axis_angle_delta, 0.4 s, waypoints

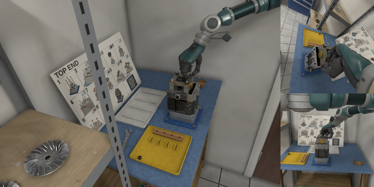R 473 -249 1000, 1 3 -100, 53 85 3, 6, tips 17 32 106, 18 63 108, 6 43 74, -10 41 65, -21 38 59. Base. Camera 307 493 1443, 41 -72 -57, -90 -43 -10

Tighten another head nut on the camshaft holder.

position: -0.1 0.3 0.1; rotation: 0.02 0.01 1.00 45.5; gripper: 0.7; thumb: 0.0 0.0 -0.1; index: 0.0 0.0 0.0; middle: 0.0 0.0 0.0; ring: 0.0 -0.1 0.1; little: 0.0 0.0 0.0
base: 0.0 0.0 0.0
